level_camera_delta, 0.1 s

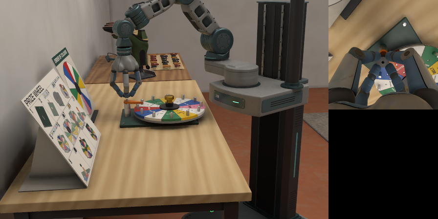R -169 437 1631, 0 100 -1, 99 0 12, 21, tips 0 -20 157, 20 0 158, 0 20 158, -21 0 156. Base. Camera 552, -1 30 95, 100 3 0

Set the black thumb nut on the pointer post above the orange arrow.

R500505500500500500485t500509496i486500493m501485492r511500494 B500500500
